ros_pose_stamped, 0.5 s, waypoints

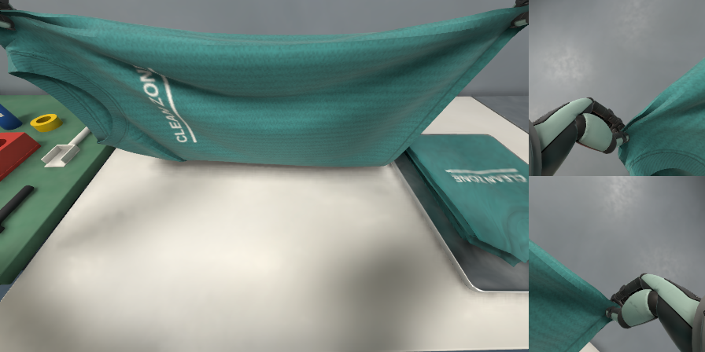R 548 -312 335, 65 0 -76, 76 1 65, 0, tips 15 36 103, 19 46 106, 5 44 104. L 544 309 336, 65 0 -76, -76 0 -65, 1, tips 15 -34 104, 19 -47 106, 5 -46 105. Base. Head 0 30. Camera 265 0 377, 64 0 -77, 0 -100 0
right_pose: {position: {x: 0.5483, y: -0.3116, z: 0.3353}, orientation: {x: 0.661, y: 0.665, z: 0.246, w: 0.247}}
right_gripper: {position: 0.0000}
right_thumb: {thumb_x: 0.0151, thumb_y: 0.0355, thumb_z: 0.1032}
right_index: {index_x: 0.0189, index_y: 0.0464, index_z: 0.1055}
right_middle: {middle_x: 0.0054, middle_y: 0.0438, middle_z: 0.1042}
left_pose: {position: {x: 0.5442, y: 0.3090, z: 0.3358}, orientation: {x: -0.663, y: 0.662, z: -0.245, w: 0.248}}
left_gripper: {position: 0.0005}
left_thumb: {thumb_x: 0.0151, thumb_y: -0.0336, thumb_z: 0.1035}
left_index: {index_x: 0.0185, index_y: -0.0469, index_z: 0.1055}
left_middle: {middle_x: 0.0054, middle_y: -0.0464, middle_z: 0.1054}
base: {forward: 0.0000, left: 0.0000, turn_left: 0.000}
head: {pan: -0.002, tilt: 0.524}

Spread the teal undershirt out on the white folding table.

right_pose: {position: {x: 0.5245, y: -0.3120, z: 0.3095}, orientation: {x: 0.666, y: 0.670, z: 0.231, w: 0.232}}
right_thumb: {thumb_x: 0.0165, thumb_y: 0.0626, thumb_z: 0.0880}
right_index: {index_x: 0.0158, index_y: 0.0258, index_z: 0.0952}
right_middle: {middle_x: 0.0044, middle_y: 0.0348, middle_z: 0.0991}
left_pose: {position: {x: 0.5200, y: 0.3092, z: 0.3107}, orientation: {x: -0.669, y: 0.669, z: -0.229, w: 0.231}}
left_gripper: {position: 0.0000}
left_thumb: {thumb_x: 0.0168, thumb_y: -0.0617, thumb_z: 0.0883}
left_index: {index_x: 0.0157, index_y: -0.0262, index_z: 0.0951}
left_middle: {middle_x: 0.0044, middle_y: -0.0356, middle_z: 0.0997}
